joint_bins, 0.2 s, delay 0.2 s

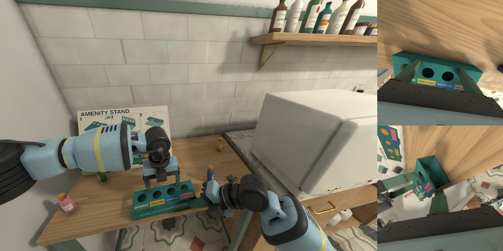R joints 57 28 -38 119 61 -72 73, 462 -28 37, 23 74 -64, -19 -61 -77, 0. L joints 120 24 -97 93 -88 84 -100, 521 85 58, 1 0 -100, 20 -98 0, 94. Torso joints 395. Base. Head -1 29. Camera 206 -3 487, 88 -2 -48, -3 -100 0

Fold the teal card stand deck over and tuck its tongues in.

129 131 130 141 127 121 138 93 134 129 132 131 133 134 129 219 128 128 128 128 128 128
